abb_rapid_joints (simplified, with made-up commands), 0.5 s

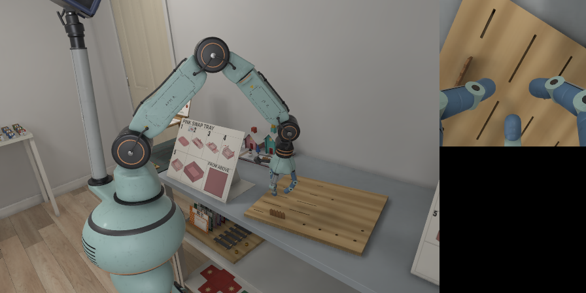R joints 34 38 103 16 43 -56, 398 -244 93, -3 17 -98, 99 17 0, 39, tips 0 -28 146, 23 13 147, -24 14 146. Torso joints 306. Base. Camera -400 -899 701, 59 72 -38, 74 -66 -10
MoveAbsJ [34.5,38.1,102.8,15.5,42.7,-56.4], v10, fine, tool0;
g_MoveTo 38.6;
Set_thumb [0.0,-27.7,146.4];
Set_index [23.2,13.3,146.5];
Set_middle [-23.8,13.8,146.3];
Set_torso [305.8];
Set_base [0.0,0.0,0.0];

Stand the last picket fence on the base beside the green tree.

MoveAbsJ [41.5,40.0,105.4,16.8,41.0,-65.9], v150, fine, tool0;
g_MoveTo 39.0;
Set_thumb [0.0,-27.8,146.5];
Set_index [23.6,14.2,146.3];
Set_middle [-23.9,13.7,146.2];
Set_base [0.0,0.1,0.0];
